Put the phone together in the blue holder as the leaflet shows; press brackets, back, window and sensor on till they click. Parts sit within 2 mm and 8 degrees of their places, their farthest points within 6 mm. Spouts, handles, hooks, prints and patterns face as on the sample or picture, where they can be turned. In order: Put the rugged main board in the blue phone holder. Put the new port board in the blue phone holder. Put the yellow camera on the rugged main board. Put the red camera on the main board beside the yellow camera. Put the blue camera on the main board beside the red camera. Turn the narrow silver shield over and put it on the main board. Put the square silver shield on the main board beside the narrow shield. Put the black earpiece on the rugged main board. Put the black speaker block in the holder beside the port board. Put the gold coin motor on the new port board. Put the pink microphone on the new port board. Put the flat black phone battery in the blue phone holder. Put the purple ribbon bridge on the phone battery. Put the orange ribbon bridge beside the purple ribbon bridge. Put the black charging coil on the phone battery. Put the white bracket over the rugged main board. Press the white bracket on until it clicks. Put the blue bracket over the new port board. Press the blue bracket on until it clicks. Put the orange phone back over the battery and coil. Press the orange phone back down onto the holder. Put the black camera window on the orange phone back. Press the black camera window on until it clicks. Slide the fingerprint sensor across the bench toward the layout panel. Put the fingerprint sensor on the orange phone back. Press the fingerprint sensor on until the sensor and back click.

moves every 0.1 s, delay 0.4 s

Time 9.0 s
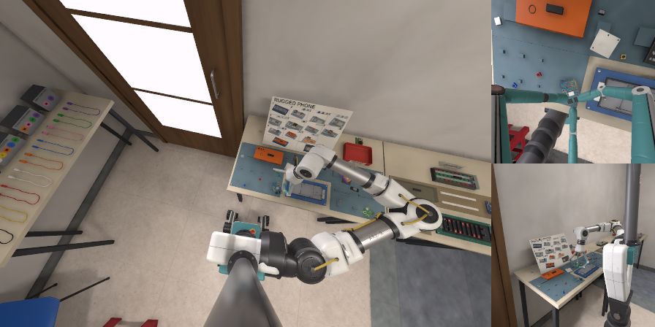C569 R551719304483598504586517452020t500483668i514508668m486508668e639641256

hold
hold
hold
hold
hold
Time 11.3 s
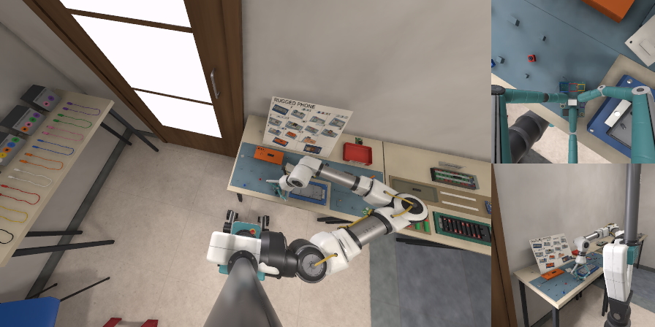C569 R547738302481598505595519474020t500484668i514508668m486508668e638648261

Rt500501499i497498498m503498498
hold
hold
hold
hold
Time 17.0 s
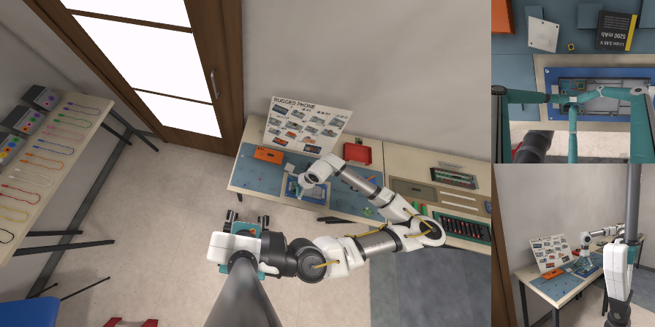C569 R575733302497600501571503430016t500486667i512507668m487507668e643647244

R553490480502513497500
R566493475503515496500
R573495473503517495500
R575496471503518495500i500501500e492523419
R576496471503518495500e487524425
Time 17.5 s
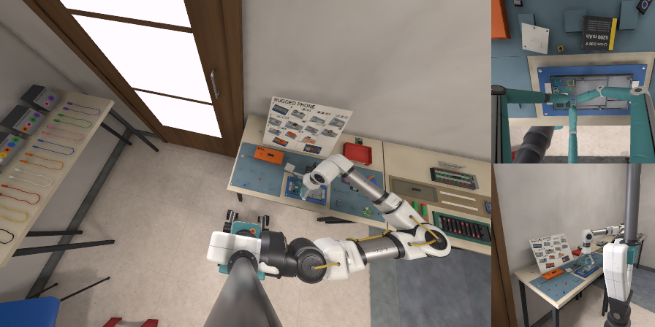C569 R582728299498600502568503426016t500485667i512507668m487507668e644647237

R576497471503518495500e484525431
R576497472504518495500e481524438
R576497471504518495500e480521445
R576496471504518495500e480518451
R577496471505518495500e480515458
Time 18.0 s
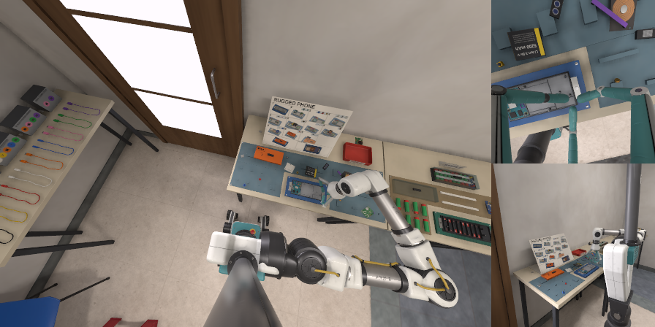C569 R611726289504600506549503413017t500485667i512508668m487507668e643654205

R576496472505518496500e482513465
R573496473505517496500e485509473
R564498476504515496500e488508479
R552501481503512496500e492505487
R535506488502508497500e495505492
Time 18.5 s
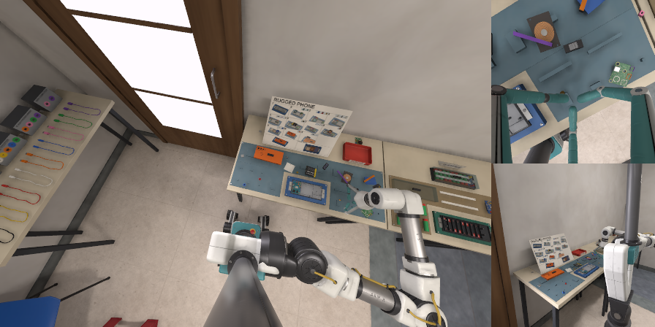C569 R643725279512599510526507404017t500485667i512508668m487507668e635663184

R519510494
R508508498
hold
hold
hold
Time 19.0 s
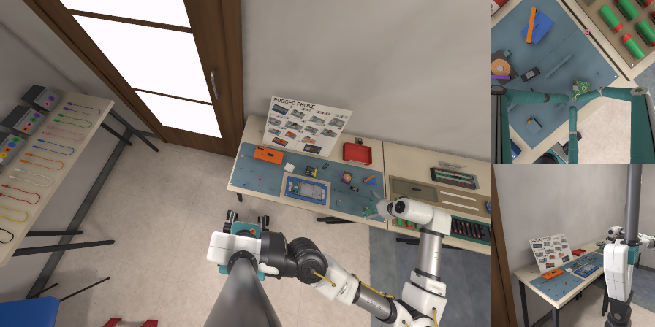C569 R666726271517598512509511401017t500485667i512508668m487507668e630666176

R499499500
hold
hold
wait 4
R500501501498501500500
R501505502496502500500
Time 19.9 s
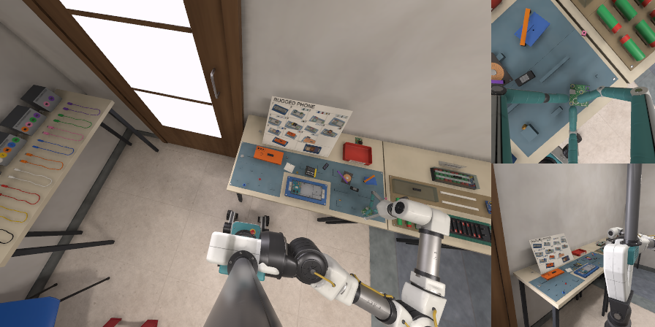C569 R667728270518598512508511401017t500485667i512508668m487507668e630666176

R502512504492504500500
R504517505489506500500
R504518504489506500500
R504516503491504500500
R502514501494503500500
R501512500
R500507500
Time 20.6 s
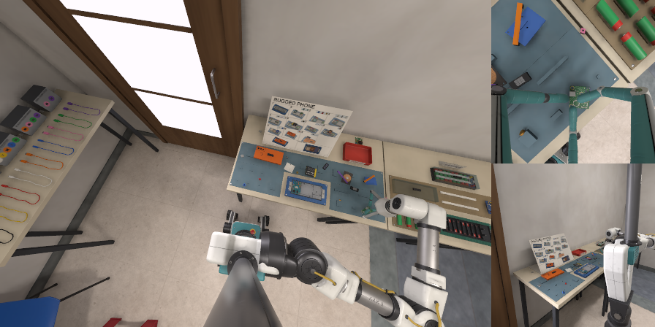C569 R668731271518598505504504400017t500485667i512508668m487507668e634663181

R500503499500500500500
R499500499
hold
hold
Rt500505500i496497500m505498500
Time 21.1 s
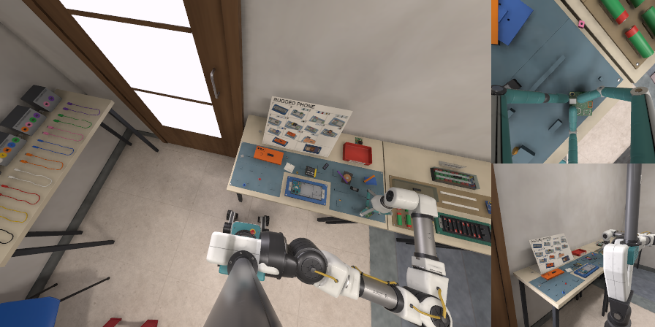C569 R669737271518598495500495400017t500485667i512508668m487507668e637660187

hold
Rt500505500i496497500m505497500
Rt500501500i499500500m501499500
Rt500503498i496498498m503498498
Rm504498497
hold
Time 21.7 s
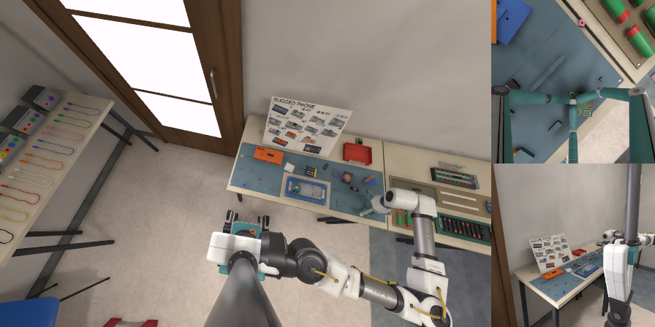C569 R670738271518598495500495400009t500489668i510506668m491506668e637660187

hold
R499498499
R499497499
R499496499
R498495500
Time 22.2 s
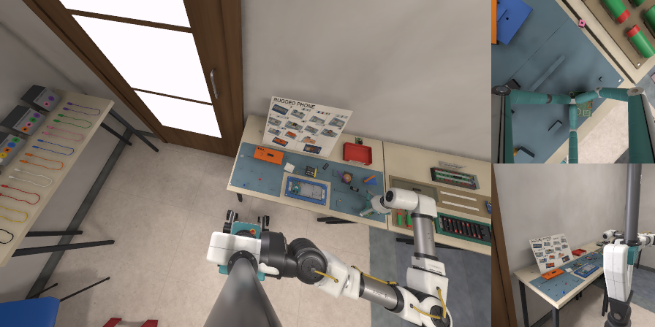C569 R670738271518598495500495400009t500489668i510506668m491505668e637660187

R497493500
R497490500
R496486500500501500500
R494483500501505500500e500502502
R489479502503514500500e500504502
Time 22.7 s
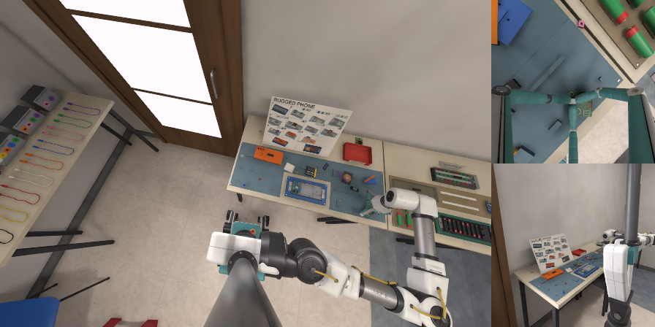C569 R670737271518598495500495400009t500489668i510506668m491506668e637660187

R483477504505524501500e501503504
R474481508506533501500e502501506
R466488510506539502500e503500508
R460493513506542502500e504500509
R457496513507544502500e503502510
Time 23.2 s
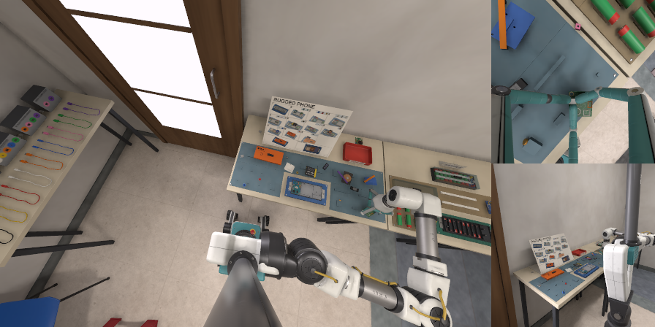C569 R667731272517598496492497400009t500489668i510506668m491506668e637660187

R457498513507545502500
R456499513506545502500
R456499513506545503500
R456499514505545503500
R456499514505545503500e505496515
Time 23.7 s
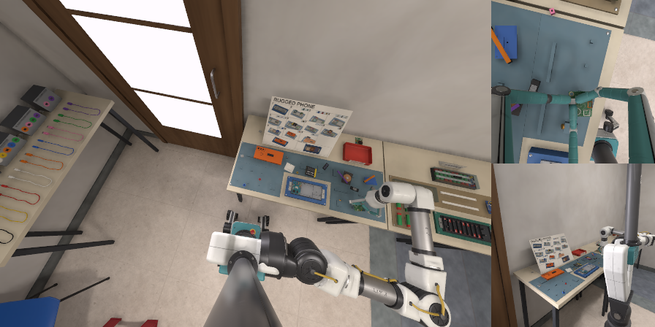C569 R653728277513599496441505419009t500489668i510506668m491506668e638661190

R455499513504545503500e505498517
R455499514504546503500
R456498514504546503500
R456498513503546503500
R456499513503545503500
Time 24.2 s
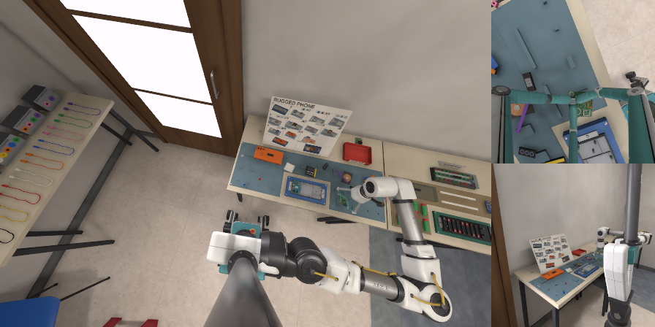C569 R636728283508600497405507469009t500489668i510506668m491506668e640659196

R456499513502545503500
R458499512502543503500
R464500511502538503500
R472503508501530503500
R482508505501519502500
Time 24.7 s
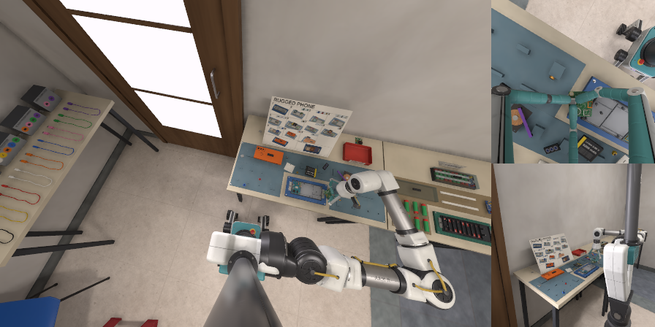C569 R619728289504600499405504531009t500489668i510506668m491506668e642657204

R489511502
R494509500
hold
hold
hold
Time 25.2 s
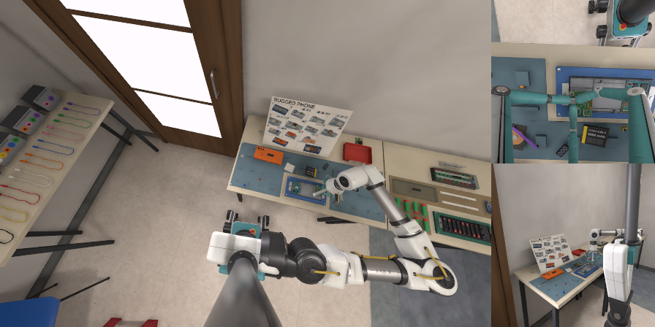C569 R607730293500600500427500568009t500489668i510506668m491506668e644653212

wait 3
R500500500500501501500
R501502501499501502500
R501504501499500503500i496498497m503498498
R501506501
R500506500
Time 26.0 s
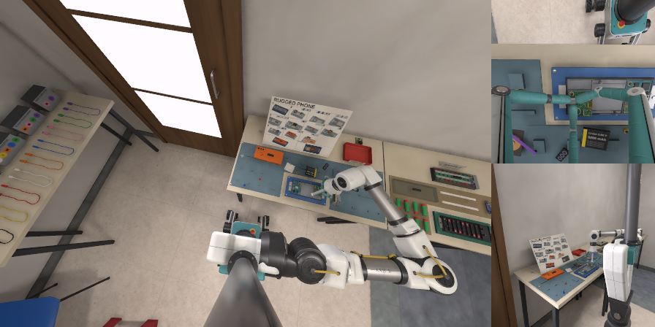C569 R606732293500600500428500570009t500489668i510506668m491506668e644653213

R499506500500500501500
R499505500
R499504500
hold
R498501499
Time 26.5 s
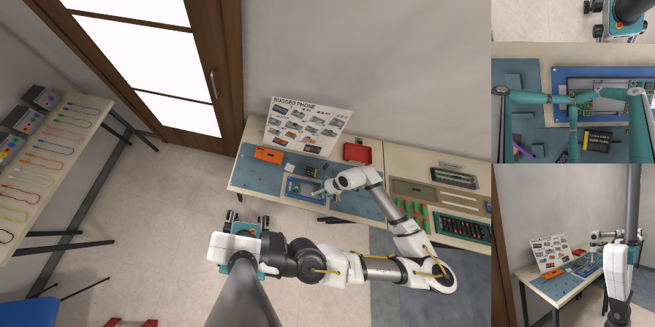C569 R606734293497600499428498570009t500489668i509506668m491506668e644653213

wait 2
R498500499t500501499
Rt500500501m500500501
Rt500499500i501501500m499501500
R499499499t500498500i502501500m498501500
R499497499i502501500m498501500
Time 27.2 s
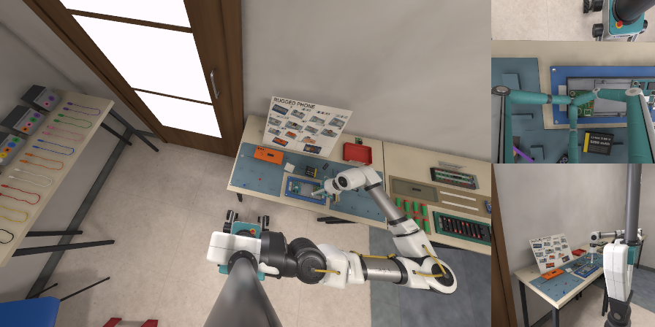C569 R606735294496600499429498570005t500490667i506504665m492505667e644653213

R499493499
R499490499m498501501
R499490499i502501501
R499492499i503501501
Ri503501501
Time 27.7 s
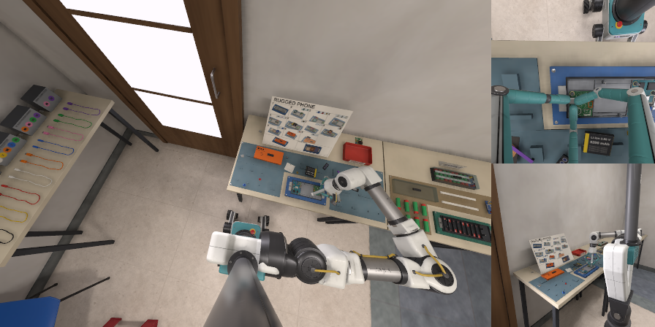C569 R606735293496600499428498570009t500488667i508505666m491506667e644653213

Ri502501501
hold
hold
hold
hold
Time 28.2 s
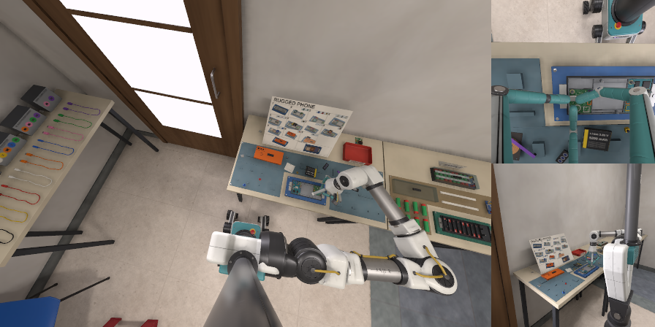C569 R606733293496600499429498570012t500487667i511506667m489507667e644653213

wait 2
R499492499t500499500i501501500m498500500
R498485501500499500500
R494483505500491500500
R489486511501481499500
R483492518501470499500
R478496523501462499500
R475498526501457500500e501486539
R474498528502455500500e499485540
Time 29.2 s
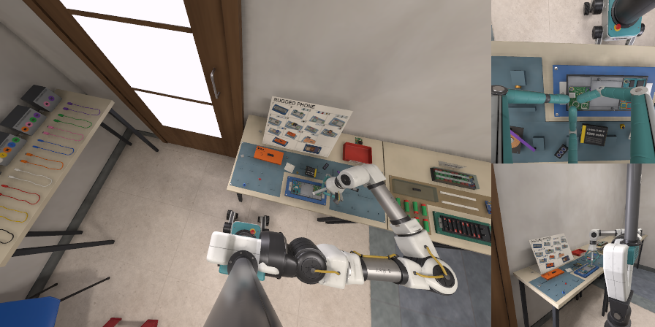C569 R606729294496600499425498567015t500486667i512507667m488507667e644653213

R474499528502454500500e498484539
R474499527502454500500
R474499527502454499500
R474499527502455499500
R473499527502455499500
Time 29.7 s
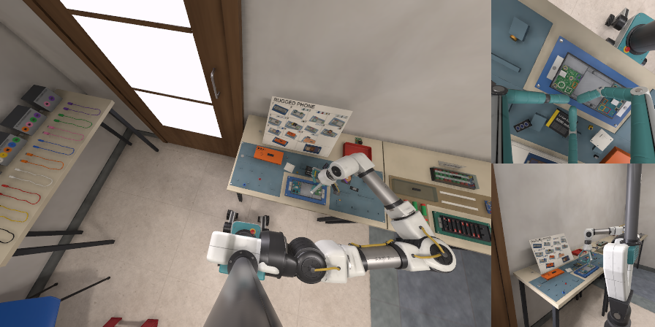C569 R598728304497600499402498518015t500486667i512507667m488507667e645648228

R474499527501455500500e490490538
R474499527501455500500
R476500526501457500500
R480504520501463499500
R486509514501471499500
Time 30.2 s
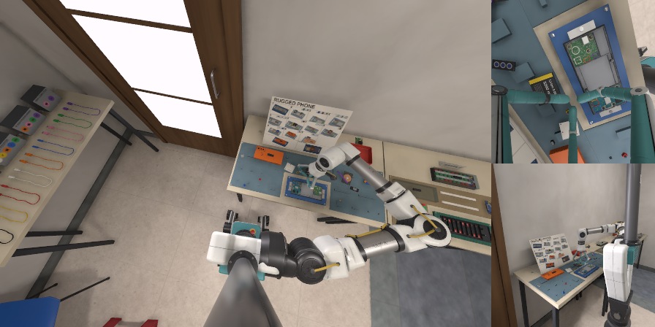C569 R588728315499600499410499457015t500486667i512507667m488507667e642643244

R492513507501482500500
R496515502
R498511500
hold
hold
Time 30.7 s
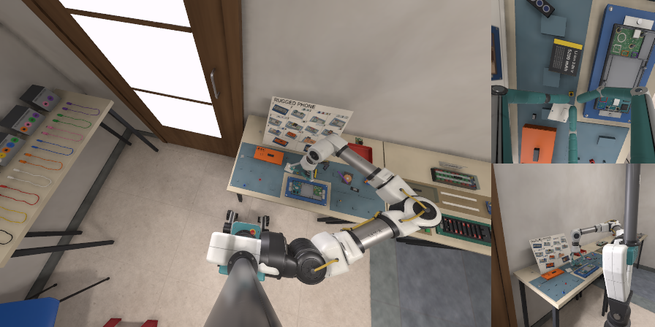C569 R580729323500600500444500417015t500486667i512507667m488507667e638639257

hold
hold
R499499499
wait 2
R499503499
R499507499500500499500
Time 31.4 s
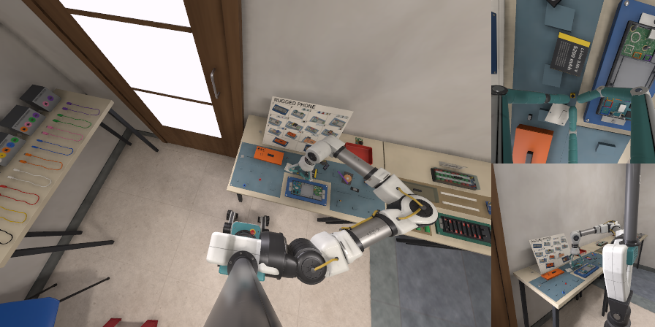C569 R580733324499600500448500415015t500486667i512507667m488507667e638641259

R499511499
R499512499
R498512499
R498511499
hold
R499503499
hold
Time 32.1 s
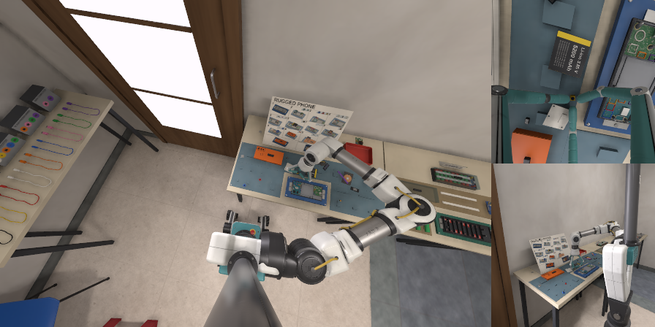C569 R580736324500600500448500415015t500486667i512507667m488507667e637642260

hold
hold
Rt500504500i496498500m505498500
hold
Rt500504500i496498500m504498500
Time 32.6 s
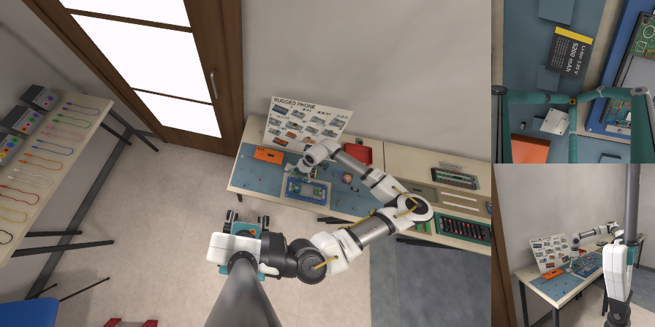C569 R580739324500600500448500415015t500486667i512507667m488507667e637643260

Rt500504500i496497500m504498500
Rt500500501i500499500m501500500
Rt500500499i498499498m502499498
Ri498499498
Rt500502500i497499499m503498499
Rt500502500
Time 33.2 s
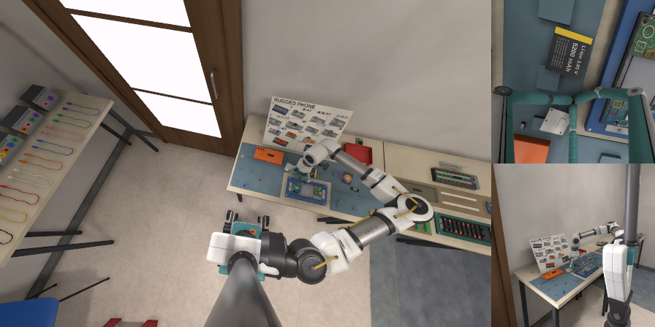C569 R580739324500600500448500415006t500492667i509505668m492505668e637643260

hold
hold
R499499499
R499497499
R499494499e501496497
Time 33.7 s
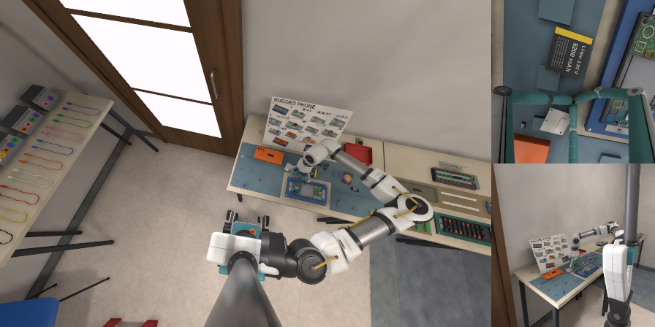C569 R580739324500600500448500415006t500492667i509506668m492505668e637643260

R499491500
R499486499
R499483497500501500500
R499477491500504500500i497497498m503499498
R499472483500508500500
R500475468500513500500
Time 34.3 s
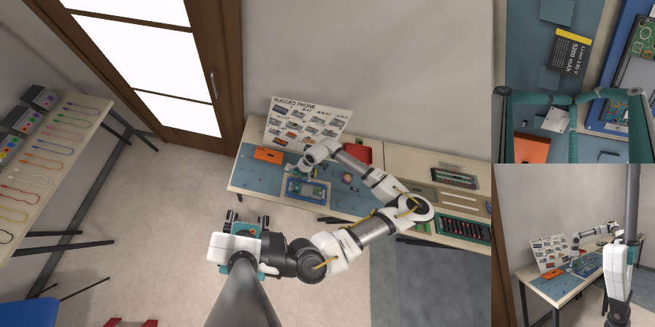C569 R580738324500600500448500415006t500491667i509506668m492504668e637643260

R500484456500515500500
R501494455500515500500
R500502462500512500500
R499508475
R499511486499504500500
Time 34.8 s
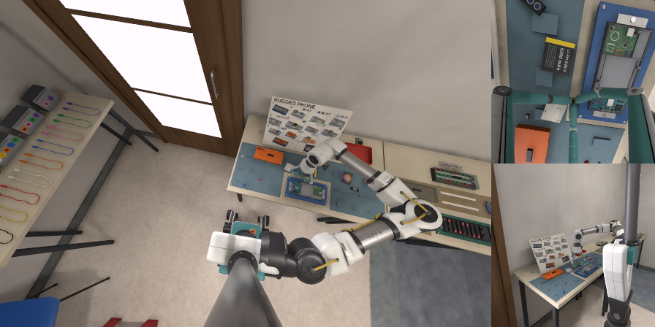C569 R580730318500600500440500420006t500491667i509505668m493504668e639641255

R499509494
hold
hold
hold
hold
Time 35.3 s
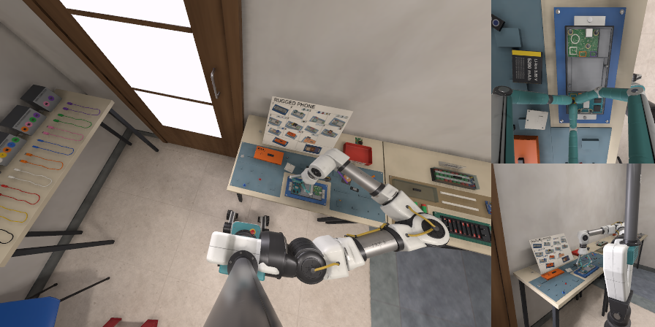C569 R580731306500600500430500428006t500491667i509505668m493504668e642644245

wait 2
R498501500e501498498
R497504501
R497506501
R498506500
R499505499
R499504499
hold
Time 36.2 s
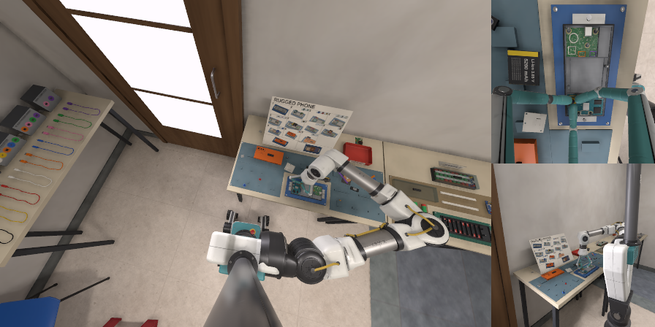C569 R580733306500600500430500429006t500491667i509505668m493504668e642643245

Rm502500499
hold
hold
R499499500t500501500i498499499m501500500
Rt500500501i499500500m500499500
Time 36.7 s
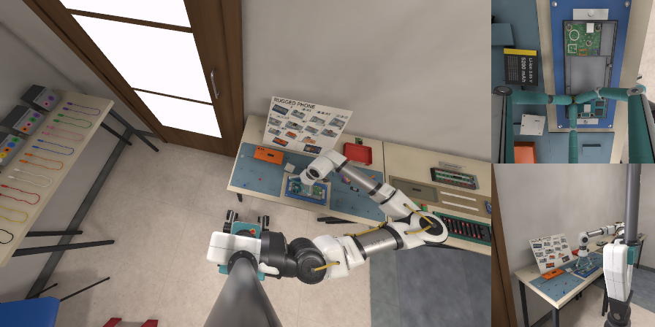C569 R580735306500600500430500429006t500491667i510505668m493504667e642644246

Rt500499500i501500500m499500500
R499498499t500498500i502501500m498501500
R499496499t500497500
R499494499m498501500
R498492499i499500500
R498493499
R499494499
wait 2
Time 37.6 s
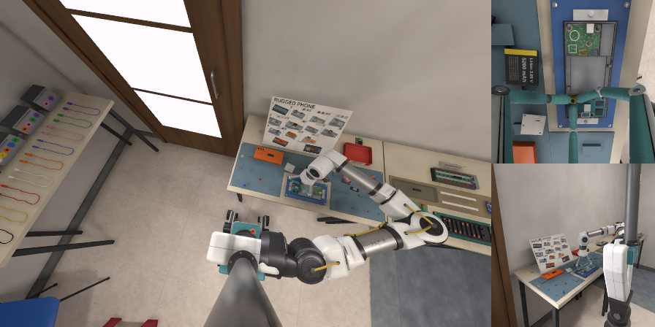C569 R580734306500600500430500429011t500488667i511506668m491506667e642644246

hold
hold
Rt500505500i495497499m504497500
hold
Rt500505500i495498500m504498500
Rt500505500i496498500m504498500
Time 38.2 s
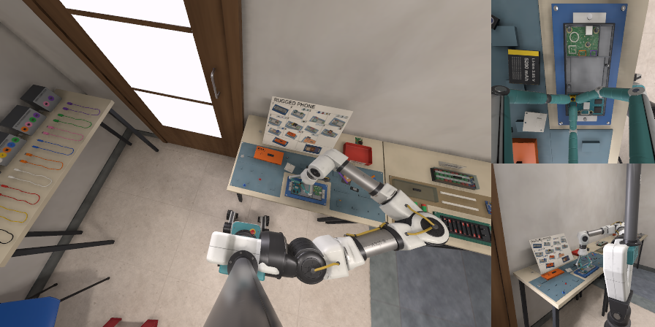C569 R580733306500600500430500429011t500488667i510506668m490506667e642643246

Rt500501499i499499499m501500499
Rt500503498i497498498m504498498
R498500499i496498498
R498503499
R499506499i496498498
R499508500
R499508500
